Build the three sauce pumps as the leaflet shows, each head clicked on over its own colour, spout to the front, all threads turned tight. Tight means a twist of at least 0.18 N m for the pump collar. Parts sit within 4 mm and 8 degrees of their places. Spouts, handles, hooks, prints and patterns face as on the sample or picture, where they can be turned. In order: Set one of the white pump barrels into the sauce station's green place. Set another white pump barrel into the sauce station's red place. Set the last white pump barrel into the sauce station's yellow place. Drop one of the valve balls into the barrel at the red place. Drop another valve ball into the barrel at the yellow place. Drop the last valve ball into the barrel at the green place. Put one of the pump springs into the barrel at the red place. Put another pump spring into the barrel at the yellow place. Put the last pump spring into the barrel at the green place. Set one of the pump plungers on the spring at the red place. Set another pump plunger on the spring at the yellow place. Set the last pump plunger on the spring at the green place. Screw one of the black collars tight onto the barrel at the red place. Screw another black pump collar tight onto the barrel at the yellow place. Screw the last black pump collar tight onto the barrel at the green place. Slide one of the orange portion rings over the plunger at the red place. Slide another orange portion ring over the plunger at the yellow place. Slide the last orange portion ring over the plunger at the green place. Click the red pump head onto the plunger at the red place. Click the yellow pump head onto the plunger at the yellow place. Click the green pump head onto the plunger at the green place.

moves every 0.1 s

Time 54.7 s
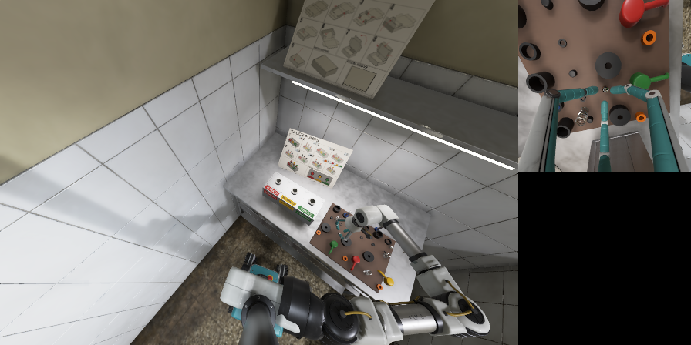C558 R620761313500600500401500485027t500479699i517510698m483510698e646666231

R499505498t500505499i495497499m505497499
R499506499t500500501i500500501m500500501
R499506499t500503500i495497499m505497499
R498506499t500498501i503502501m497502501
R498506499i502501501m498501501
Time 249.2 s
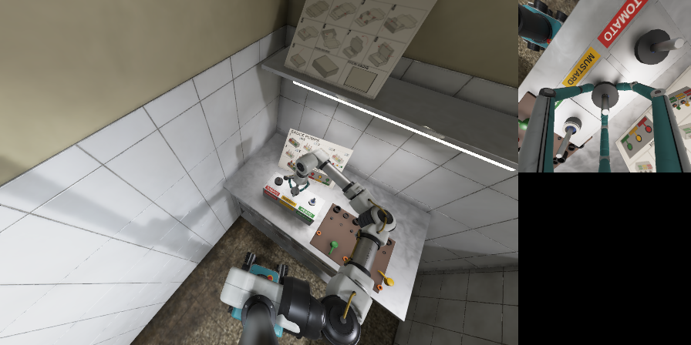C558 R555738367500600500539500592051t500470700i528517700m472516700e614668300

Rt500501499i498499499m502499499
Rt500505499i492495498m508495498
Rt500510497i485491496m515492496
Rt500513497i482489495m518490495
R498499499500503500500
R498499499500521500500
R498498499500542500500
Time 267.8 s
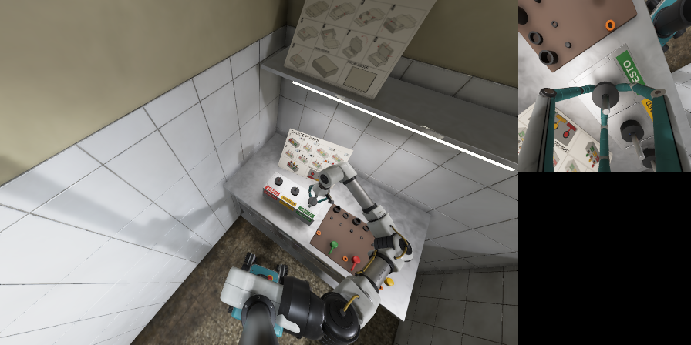C558 R579737350500600500403500525047t500472699i527516699m473515699e629681278

R498499498500542500500
R498499498500521500500
R498499499i488492497m516493496
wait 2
Rt500507498i491494498m512495497
R498499499500499500500t500502499i497498499m504498499
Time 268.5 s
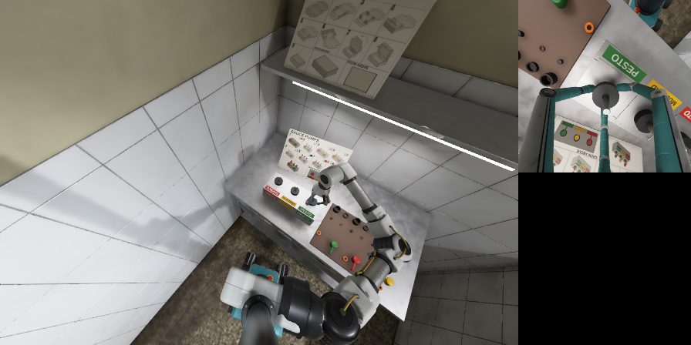C558 R579737350500600500414500550047t500472698i527516699m473515699e629682278

R498499499500497500500t500499500i501500500m499500500
R498499499500493500500t500499500i501501500m499501500
R499499499500477499500t500499500i502501500m499501500
R499499500500460499500t500498500i502501500m499502500
R499498501500446500500t500494500i504502500m497503500
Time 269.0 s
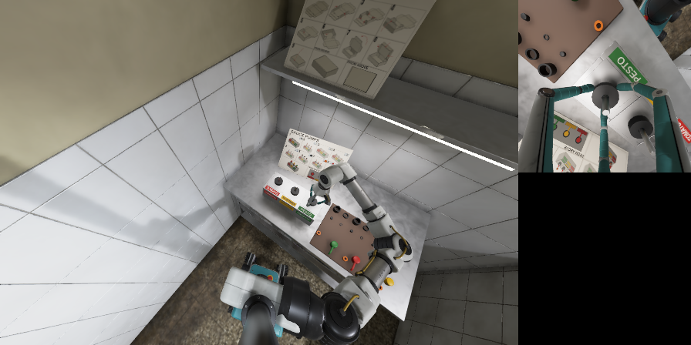C558 R579737350500600500404500527053t500470699i529518699m469516700e629681278

R498498501500440500500t500493501i503501500m497504500
R498499500500437500500m498502500
R498499500500436499500i501500500
R498499500500436499500
R498499500500436500500
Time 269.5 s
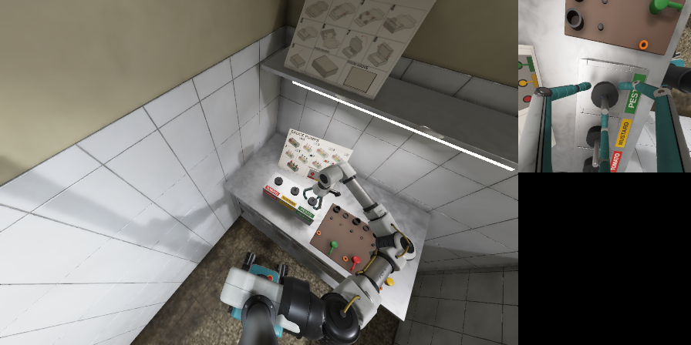C558 R579737351500600500422500437062t500463699i532519699m467519699e629678279

R498499500500437500500
R498498499500437500500
R498498499501436500500
R497499499500436500500
R497499499500436500500
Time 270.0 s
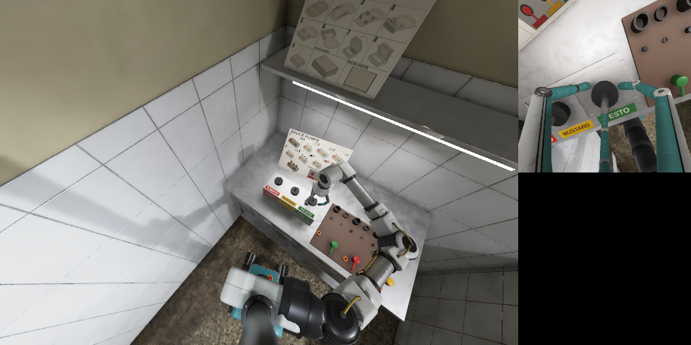C558 R579737351500600500509500400062t500463699i532519699m467519699e630676279

R497499499500436500500
R498499498500436500500
R499499498500436500500
R499499498500436500500
R498499499500437500500
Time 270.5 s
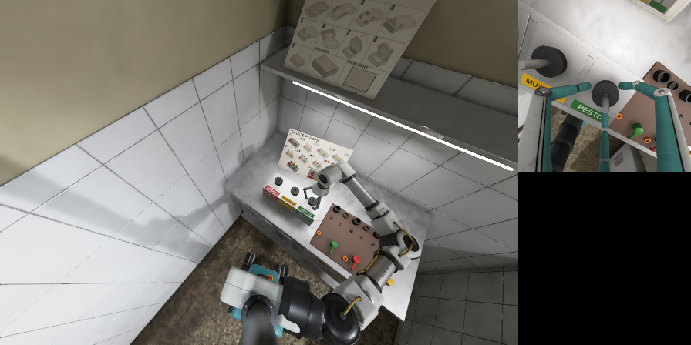C558 R578738350500600499588500452062t500463699i532519699m467519699e630674279

R498498499500437500500
R498498498500436500500
R499499498500436500500
R499499498500440500500
R499499499500458500500
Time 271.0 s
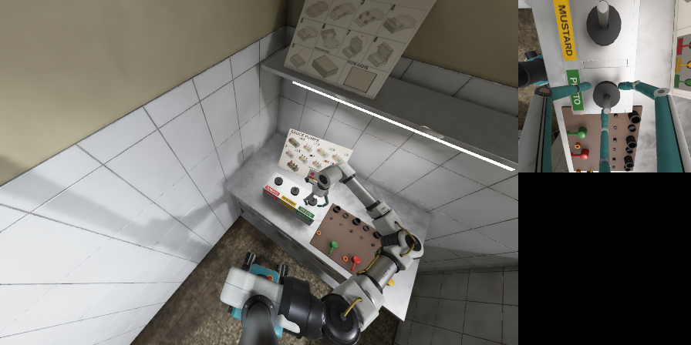C558 R578737350500600500589500546062t500463699i532519699m467519699e631672279

R499498499
R499499499500493500500
hold
hold
Rt500503500i498499500m502499500
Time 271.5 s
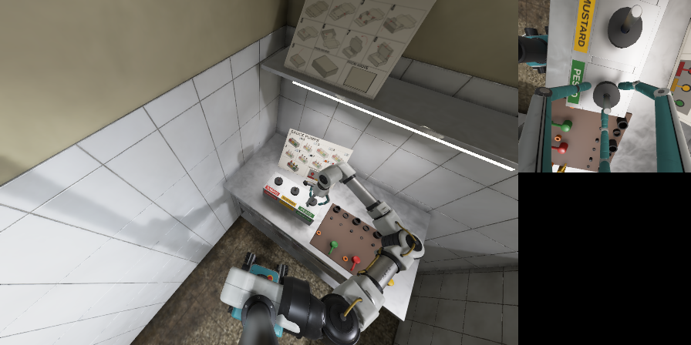C558 R578737350500600500579500562062t500463699i532519699m467519699e631671279

Rt500505500i496497500m504497500
Rt500505500
Rt500505500i501500500m504497500
Rt500505500m504498500
Rt500505500m505498500
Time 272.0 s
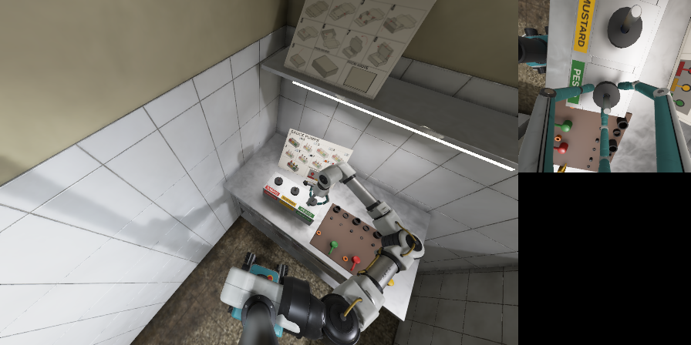C558 R578737350500600500579500562052t500471700i532518699m473516700e631671279

Rt500505500m505498500
Rt500502499i497498499m503498499
Rt500506499i492495499m508495498
Rt500510497i487492497m513492496
R499498500500504500500t500511497i486492497m514491496
R498498500500522500500i487493497
R498498500501542500500
R498498501501557500500e501502498
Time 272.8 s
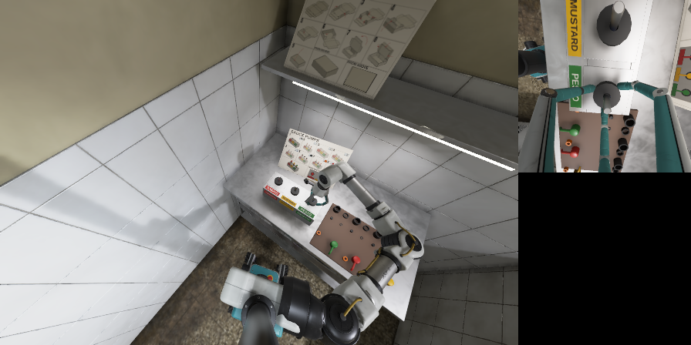C558 R578737350500600500591500542048t500473699i530517699m474515699e631672279

R499498501500562500500
R499498501500563500500
R499499501500564500500
R500499500500564500500
R500499500500564500500
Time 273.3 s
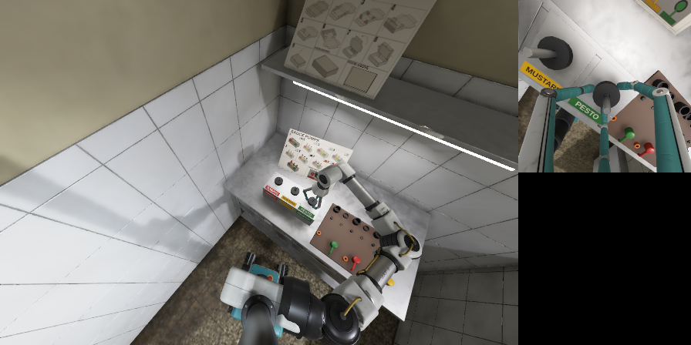C558 R578738350500600500586500449048t500472699i530516699m474514699e631673279

R500498500500564500500
R500498499500564500500i487495497
R501499499500563500500
R501499499500563500500
R501499498499564500500
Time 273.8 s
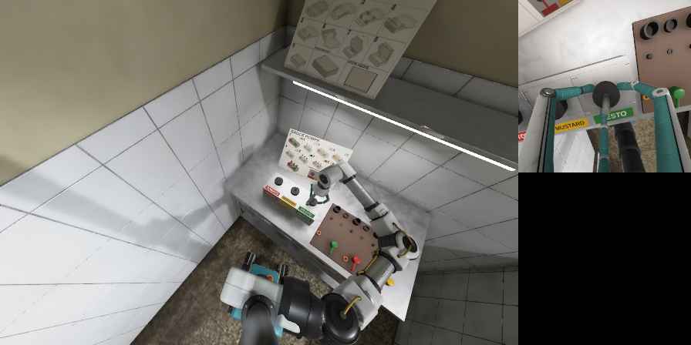C558 R579738351500600500506500400048t500472699i529517699m473513699e630676279

R501498498499564500500
R500499497499564500500
R500499497500563500500
R500498496500563500500e501503497
R500498496499563500500
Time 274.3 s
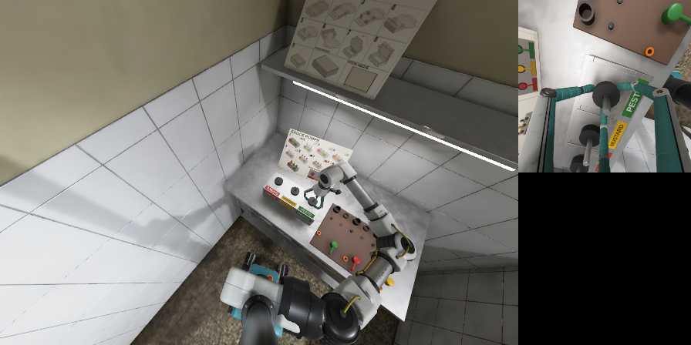C558 R579738351500600501420500439048t500472699i529517699m473513699e630679278

R499499496499564500500i489494498
R498499496499564500500
R498498496500564500500
R498499497500560500500
R498498497500542500500
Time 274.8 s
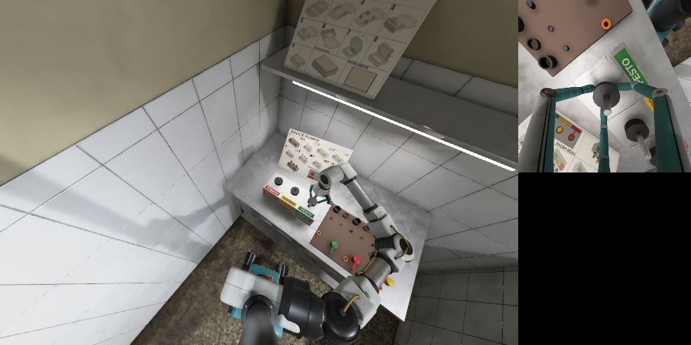C558 R580738350500600501405500532048t500472699i529517699m473514699e629681278

hold
R497498498
hold
hold
Rt500508498i492495498m512495497
R497498498499498500500t500503499i497498499m504498499
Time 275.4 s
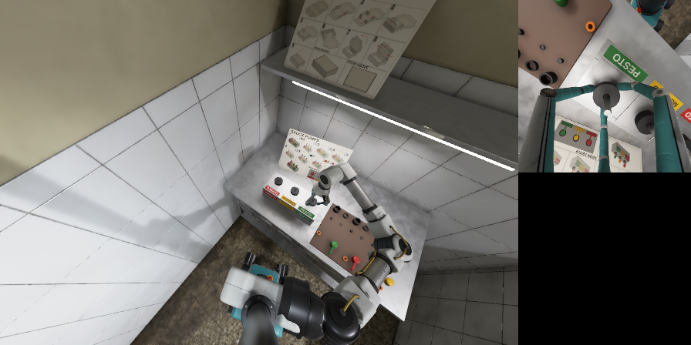C558 R579738350500600500413500549048t500472699i529517699m473514699e629682278

R497498498499497500500t500499500i501500500m499500500
R497498499500493500500t500499500i501501500m499501500
R498498499500477500500t500498500i502501500m499501500
R498499500500459500500t500498500i503502500m499502500
R498499500500445500500t500493500i505503500m497503500
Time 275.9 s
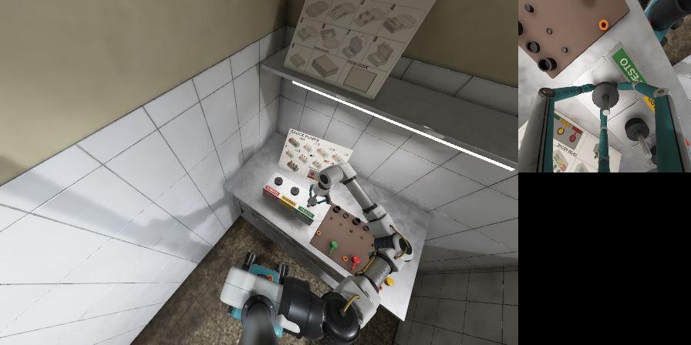C558 R579738350500600500402500518055t500469699i531519699m469516700e629681279

R498499500500439500500i503501501m498504500
R499499500500437500500i500500501
R499499500500437500500m500501500
R498499500500436500500
R498499500501436500500
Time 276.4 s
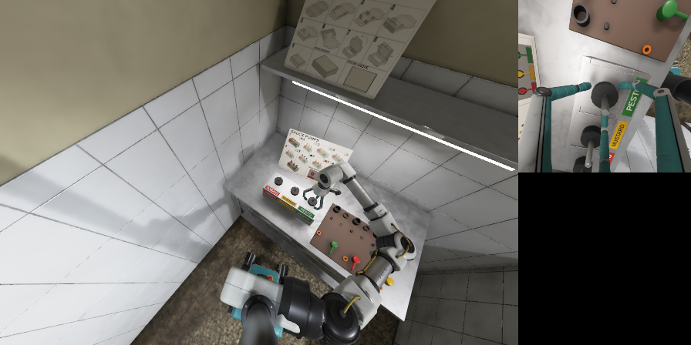C558 R579738350500600499430499429061t500463699i533519700m468518700e629678279

R497499500501436500500
R497498500501436500500
R497498499500436499500
R498499499500436499500
R498499499500436500500
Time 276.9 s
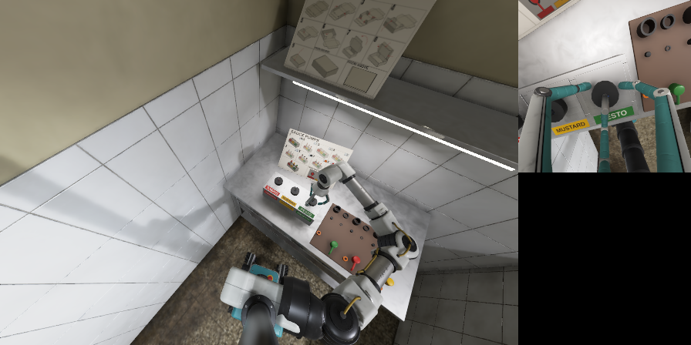C558 R579738351500600500521500402061t500463699i532519700m468518700e630676279

R498499498500436500500
R498499498500436500500
R498499498500436500500
R498499499500436500500
R498498499500437500500
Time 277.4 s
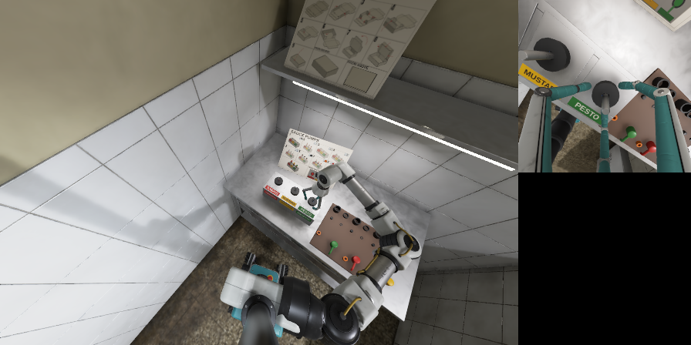C558 R578738350500600500593500463061t500463699i532519700m468518700e631673279

R499498498500437500500
R499499498500436500500
R499499498500436500500
R499499499500436500500
R499498499500436500500
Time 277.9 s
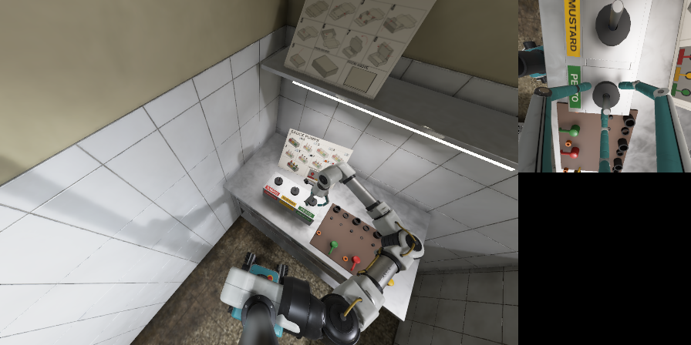C558 R578738350500600500582500557061t500463699i532519700m468518700e631671279

R500499498500440500500
R500499498500458500500
R499499499500479500500
hold
hold
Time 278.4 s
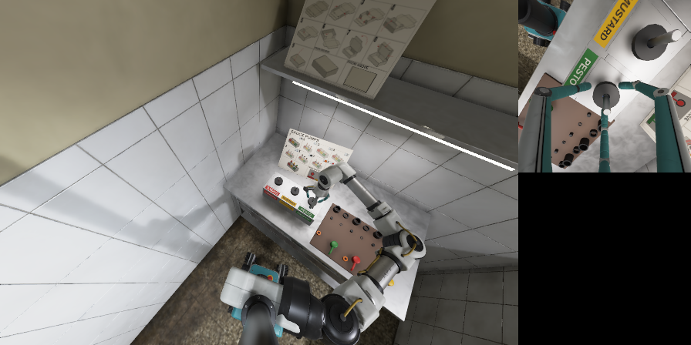C558 R579738350500600500547500588061t500463699i532519700m468518700e632671279

R499499499500500500500
hold
Rt500502501i497498500m503499500
Rt500504501i495497500m505498500
Rt500504500m505498500
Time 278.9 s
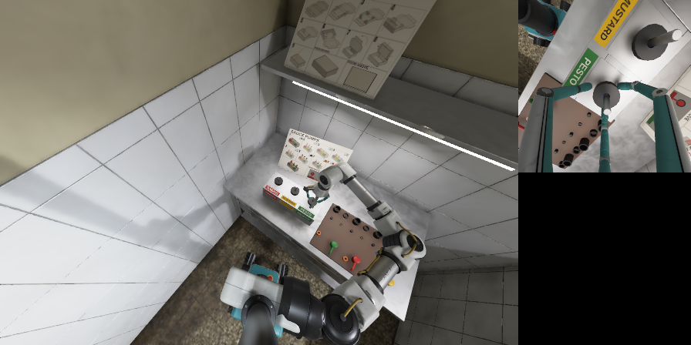C558 R579738350500600500547500588055t500466700i530518700m471517700e632671279

Rt500506500i499500500m504497500
Rt500506500m504497500
Rt500505500m500499500
Rt500501500
Rt500505498i492495498m507496498
Rt500509497i486492496m514492496
Rt500513496i482489495m518490495
R498498500500503500500t500512497
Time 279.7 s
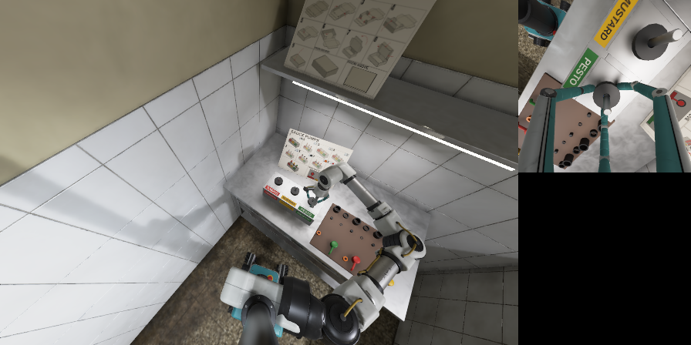C558 R579738349500600500547500588048t500473699i529517699m474515699e632671279

R498498500500522500500i483491496
R497498500500542500500i482491496m517492496
R497498500500557500500e500500500
R498498500500562500500
R498498500500563500500
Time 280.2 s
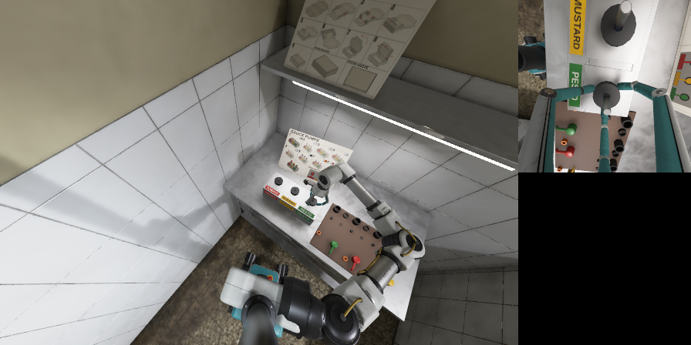C558 R578738350500600500589500546047t500473699i529516699m474515699e631671279

R499498501500564500500
R499498501500564500500
R499498501500564500500
R500498500500564499500
R500498500500564499500
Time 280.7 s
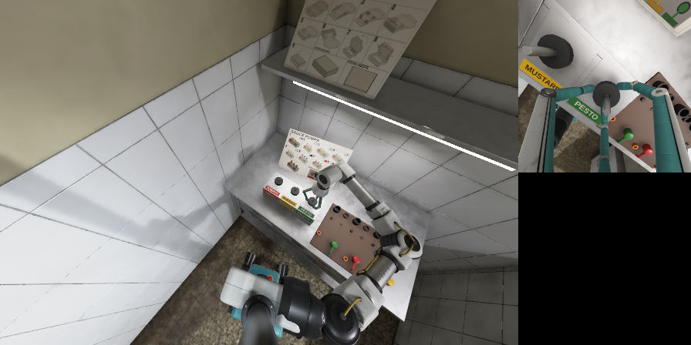C558 R578738350500600500587500451047t500472699i529516699m474514699e631673279

R500498500500563500500i482493495
R501498499500563500500
R501498499500564500500
R501498498500564500500
R501498498500564500500i483493496m518494495
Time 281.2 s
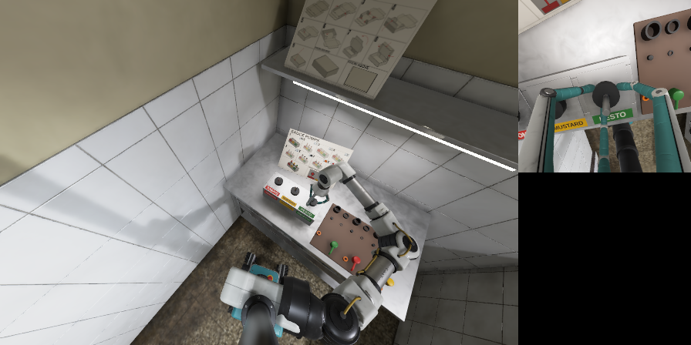C558 R579738350500600500508500400047t500472699i529516699m473514699e630676279

R501498498500564500500
R500498497499564500500
R500498497499563500500
R500498497499563500500
R500498496500563499500
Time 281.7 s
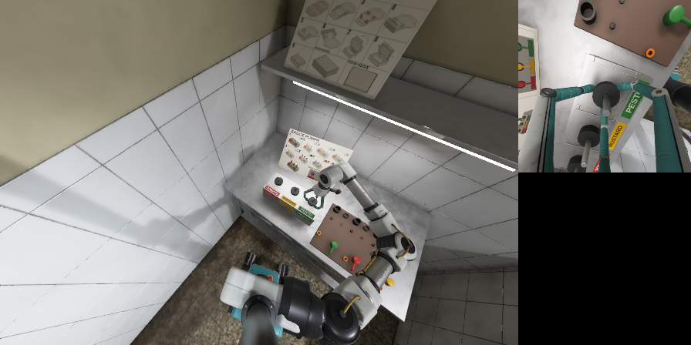C558 R579738350499600500422500437048t500472699i529516699m474515699e630678278

R499498496500564500500
R498498496500560500500i481497496m516488495
R499498497499543500500i481500496m514483495
Ri481503497m511478495
Ri482505497m508474495
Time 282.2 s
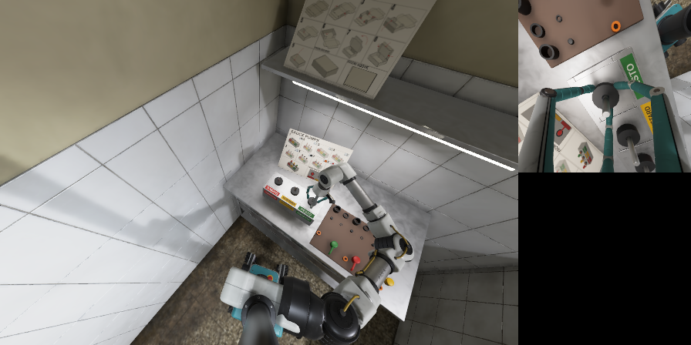C558 R579738350500600500400500507047t500473699i527510699m479525699e629681278

hold
R499498500t500512497i484506497m508473495
Rt500509498i488504498m510486496
Rt500503499i496501499m502493499
R499497500t500499500i501499500m499500500
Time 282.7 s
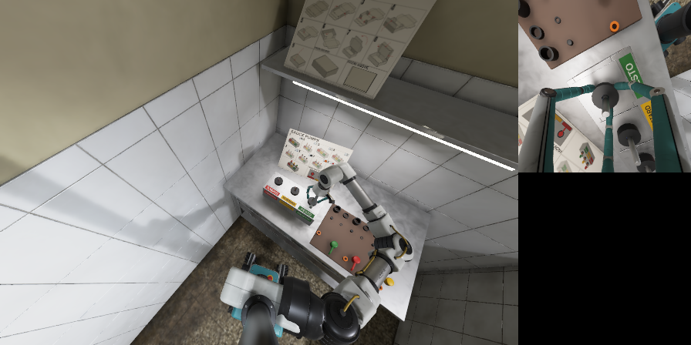C558 R580738350500600500400500507048t500472699i528512699m479525699e629681278

R498496500i501500500m498500500
R498495500t500498500i501501500m498500500
R498492499t500498500i501502500m498500500
R498486499t500493500i504504500m495501500
R499472499i503505500m494497500e504484501
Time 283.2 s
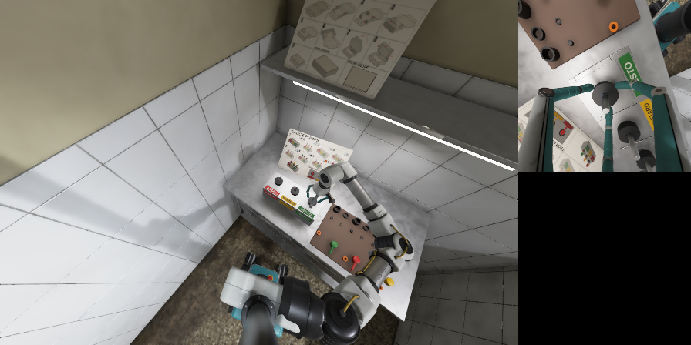C558 R579736350500600500400500509055t500468699i531513699m475526699e629680279

R499458499m494495500e506468503
R499445499i500503500m496494500e508453503
R498438499t500499501e507443503
R498434499m499498500e505440501
R498433499m499499500e502443501
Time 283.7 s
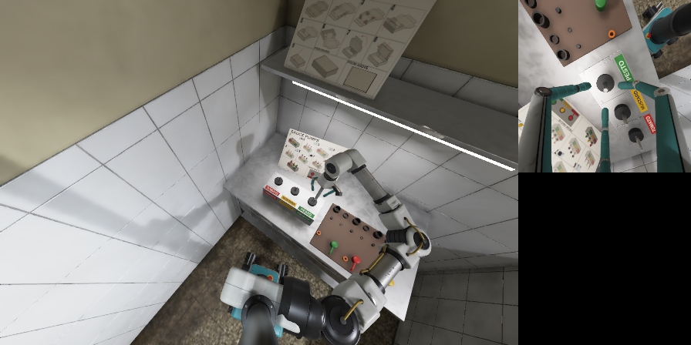C558 R579713350500600500400500509061t500463700i532518699m468519699e631660281

R498433499500498500500e499441498
R499434499500496500500e496446498
R499433497500494500500e495446494
R500434494500491500500e493445491
R501438488500490500500e495447484
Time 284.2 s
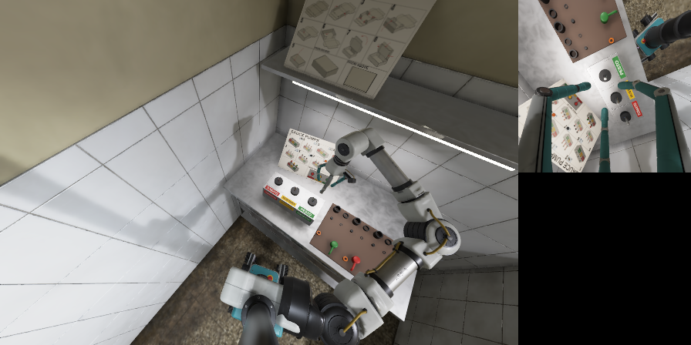C558 R580683349500600500400500502061t500463700i532518699m468519699e629634280

R503446482500490500500e498455479
R506464476500492500500e504470474
R508484471500493500500e511488472
R509510466500492500500e518507470
R509530463500491500500e523520468
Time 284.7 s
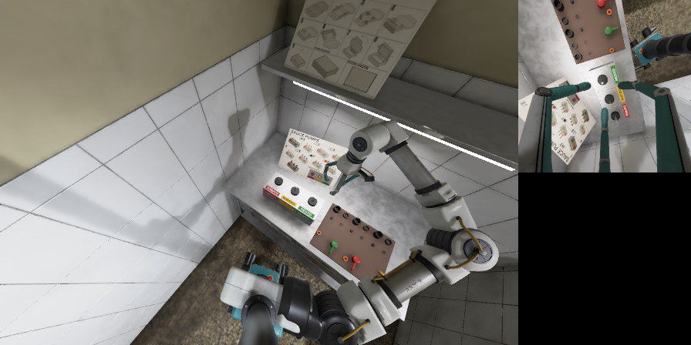C558 R583670339500600500401500488061t500463700i532518699m468519699e632622269

R509545464499490500500e524528468
R508552467499489500500e522529469
R506557471499489500500
R505559474500489500500
R504561477500489500500
